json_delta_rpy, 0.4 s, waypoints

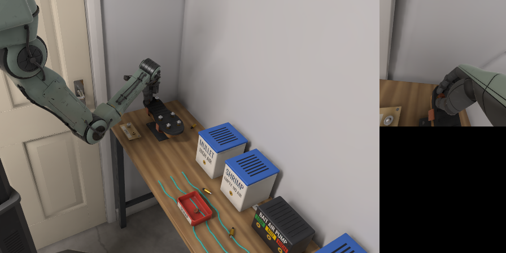R 685 103 120, 0 0 -100, 80 59 0, 9, tips 21 42 148, 31 69 149, 8 70 149, -13 49 71. Base. Camera -297 -788 1014, 66 43 -62, 60 -79 9

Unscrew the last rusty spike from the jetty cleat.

{"arm": {"position": {"x": 1.5, "y": 0.3, "z": 0.2}, "rotation": {"roll": 0.1, "pitch": 0.1, "yaw": 35.3}, "grip": 0.00, "thumb": {"thumb_x": -0.1, "thumb_y": 13.1, "thumb_z": -4.1}, "index": {"index_x": -1.1, "index_y": -5.1, "index_z": -1.8}, "middle": {"middle_x": -0.1, "middle_y": -4.8, "middle_z": -1.9}, "ring": {"ring_x": 0.0, "ring_y": 1.1, "ring_z": -2.4}}}
